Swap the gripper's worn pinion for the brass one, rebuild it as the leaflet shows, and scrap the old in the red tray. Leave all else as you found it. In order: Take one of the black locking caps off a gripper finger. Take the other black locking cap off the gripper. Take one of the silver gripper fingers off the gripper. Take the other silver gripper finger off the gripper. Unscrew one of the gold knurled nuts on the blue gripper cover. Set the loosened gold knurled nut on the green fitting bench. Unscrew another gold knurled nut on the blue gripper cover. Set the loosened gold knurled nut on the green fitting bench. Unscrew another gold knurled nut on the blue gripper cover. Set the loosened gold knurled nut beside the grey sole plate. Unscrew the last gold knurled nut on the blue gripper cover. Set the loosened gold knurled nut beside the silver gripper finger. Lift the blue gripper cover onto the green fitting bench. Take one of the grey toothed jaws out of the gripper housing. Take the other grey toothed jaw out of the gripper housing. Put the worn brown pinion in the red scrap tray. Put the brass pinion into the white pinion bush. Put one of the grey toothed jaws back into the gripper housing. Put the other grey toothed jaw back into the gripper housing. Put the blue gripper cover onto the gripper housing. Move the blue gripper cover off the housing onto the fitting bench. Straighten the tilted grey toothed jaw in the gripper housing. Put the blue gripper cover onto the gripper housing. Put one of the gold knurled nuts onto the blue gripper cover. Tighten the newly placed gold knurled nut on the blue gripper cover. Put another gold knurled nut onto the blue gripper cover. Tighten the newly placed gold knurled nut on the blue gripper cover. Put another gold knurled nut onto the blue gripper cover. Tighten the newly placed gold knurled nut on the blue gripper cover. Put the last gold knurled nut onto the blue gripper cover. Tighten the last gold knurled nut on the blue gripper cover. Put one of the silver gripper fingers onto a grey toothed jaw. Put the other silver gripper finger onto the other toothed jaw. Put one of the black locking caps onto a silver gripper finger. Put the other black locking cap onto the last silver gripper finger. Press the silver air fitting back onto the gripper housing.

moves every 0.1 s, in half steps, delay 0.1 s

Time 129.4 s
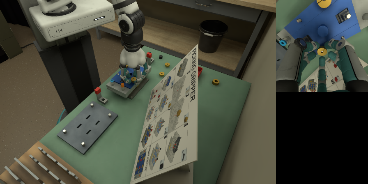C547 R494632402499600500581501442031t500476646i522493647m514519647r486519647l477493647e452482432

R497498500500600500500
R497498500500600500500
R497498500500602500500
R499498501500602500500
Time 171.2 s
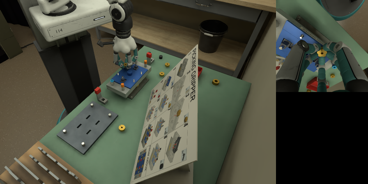C547 R484633426499600500566500575019t500482646i516495646m510514646r489514646l484495646e448477443

R497496500500398500500
R497496500501398499500
R497496500501400499500
R497494500499400499500
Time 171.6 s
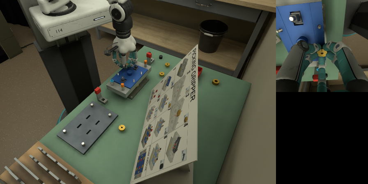C547 R484633426500600500494500600019t500482646i516495646m511514646r490514646l484495646e449477443

R497494500499406499500
R497496500500418500500
R497496500500444500500
R499496501500476500500
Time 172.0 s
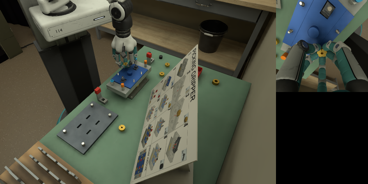C547 R484632426500600500438500578019t500483645i516494646m511513646r491514646l484496646e448476443

R497498500500494500500i478508486m485484487l522504487
hold
hold
R497490500
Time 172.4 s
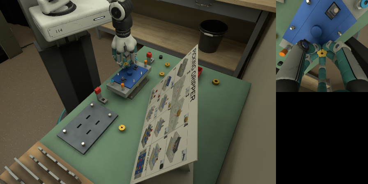C547 R484632426500600500429500571019t500483645i516494646m511513646r491514646l484495646e447476443

R497482503500504500500
R500478508500516500500
R503480514500532500500i478509486m484485487r513483487l522504486
R508486524500556500500
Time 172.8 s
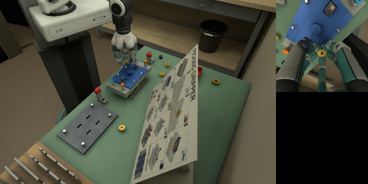C547 R485629427500600500436500577019t500483645i516494646m511513646r490514646l484495646e445475445

R512492531501578499500
R512494534501588499500
R511494532500584500500i477506486m487483487r516485487l521507487
R502496513500528500500
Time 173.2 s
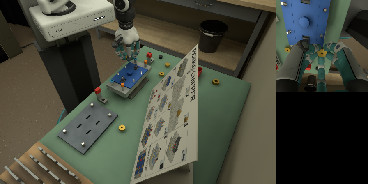C547 R487627433500600500481500598019t500483645i517497646m509515646r488513646l484493646e444474448

R491500483500458500500i477504486m488482487r517486487l520509487
R483502465501422499500t500511494i480503488m490484489r515488489l517508489
R482504464501412499500t500513493i478503487m488483488r516486488l519508488
R486502474500434500500i477504486m487482487r516485487l521508487
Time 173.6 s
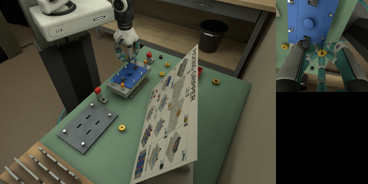C547 R486627430500600500459500591019t500482645i517495647m510514646r489514646l484494646e443474448

R499498501499502501500m486483487l521507487
R509496525499562501500t500514492i478507485l522505486
R512494536500584500500
R512492536500586500500
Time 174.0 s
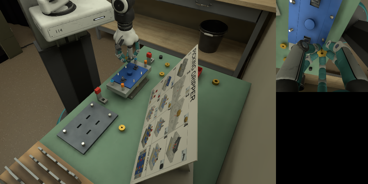C547 R487627431500600500470500595019t500483645i516493646m512513646r491515646l483496646e444474447

R511494535500586500500i478508486m484485487l522504487
R512494534501588499500
R512496534501588499500i478509486r513483488l522503487
R512498534500588500500
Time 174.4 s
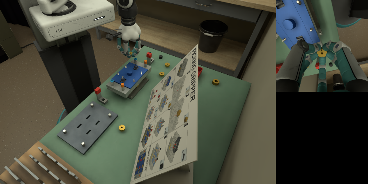C547 R490626439500600500536500593018t500483645i516494646m511513646r491515646l483495646e444473451

R514502535500588500500
R514512535501588499500i479508486m484485487r513482486l523504486
R512522536501590499500
R512534536501592501500
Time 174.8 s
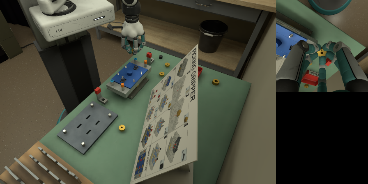C547 R493628447500600500587500550018t500483645i515494646m511513646r490515646l483495647e447474454

R514542535501592501500
R514546535501590499500
R511546535501590499500
R506524520501554499500
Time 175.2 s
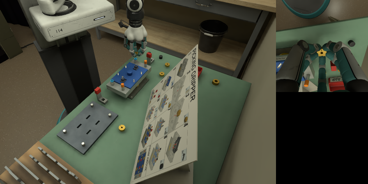C547 R497638455500600500598500482018t500483645i515494646m511513646r490515646l483495647e458480457

R496492496501494499500i480509486m484486487r513481486l524503485
R488468478501448499500t500511494i483508489m485489490r511484489l521502488
R483456468500422500500t500509495i485507491m487491491r510486490l519502489
R488470478500446500500t500512494i482507489m486487489r512484488l522504487
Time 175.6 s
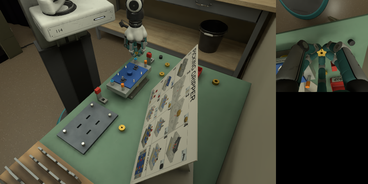C547 R496636454500600501600500494019t500483645i515495646m509514646r489514646l483494647e458480456

R500508506500514500500t500513492i480507487m486485487r515482485l524506484
R511540527500564500500t500512494i482505490m488487490r514484488l522506487
R514550535499580501500t500510495i485504492m490489492r513487490l519506489
R511548529500572500500t500511494i483505490m489487491r514485488l520507487
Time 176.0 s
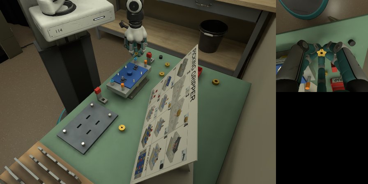C547 R497640456500600501597500478019t500482646i515496646m509514645r488514646l483493647e459481457

R505544518501552499500t500513493i481506488m488486489r515483487l523508485
R502536510501532499500t500514492i480506487m487485488r515482486l524508484
R499526504l524507484
R499514501500502500500t500508496i489504494m492492494r509490493l514504492
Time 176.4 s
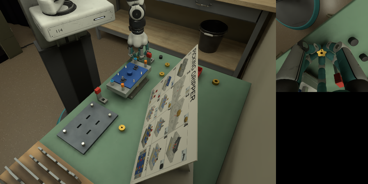C547 R498649460500600501584501446018t500483646i515495646m510514646r489514646l483494647e470488459

Rt500501500i499501500m499499500r501499500l502500500
Rt500499500i501500500m500501500r499500500l500499500
Rt500499500i501500500m500501500r499500500l500499500
Rt500499499r500500499l500499499
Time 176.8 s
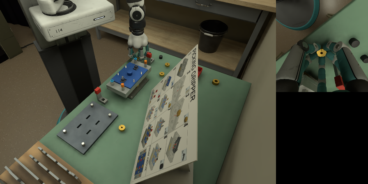C547 R498650460500600501584501445021t500481646i516495647m511515646r488515647l481494647e471489459

R499502499t500499500i501500500m500501500r500501500l499500500
Rt500496500i504499500m502504500r498503500l496499500
Rt500495500i505499500r498504500l496499500
Rt500496500i503499500r498503500
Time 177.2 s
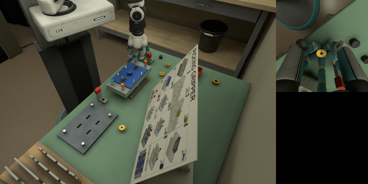C547 R498650460500600501584501446026t500478646i519494647m511517646r487517647l479493647e472489459

R497498500t500499500m501501500r499501500
Rt500501500l500500499
Ri501499500l499500500
Ri502499500m501501500
Rt500499500r500501500
Rt500499501l500500499
R497494500l501500500
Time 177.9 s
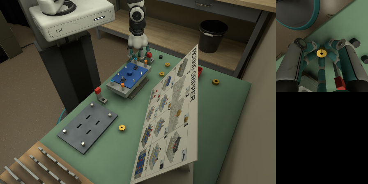C547 R498650460500600501584501446031t500476646i523492647m513519646r485519647l476492647e472489459

R497482500
R498464496500498500500t500501500m500499500r501499500
R497444489500492500500
R495448487500490500500
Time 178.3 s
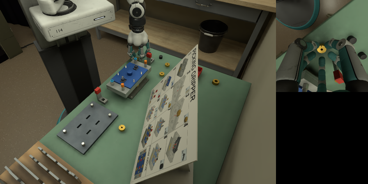C547 R498645459500600501585501447031t500476647i523492647m514519646r486519647l477492647e468486459

Ri499500500
R497492497500498500500
R497480492500492500500
R494454475500480500500
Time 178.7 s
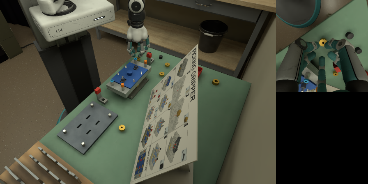C547 R498639458500600501587501451030t500477647i522492647m513519646r486519647l477492647e461482458

R487428452500464500500
R482428434500450500500
R482454420499438499500
R482478411499430499500
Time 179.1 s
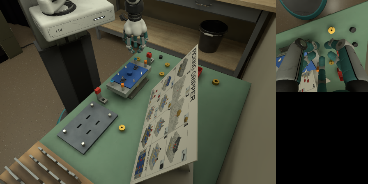C547 R496627448500600501597500474030t500477647i522492647m513519646r486519647l477492647e447475454

R482494409499428501500
R480502407499430501500
R480506413497434500500
R481508421497438500500
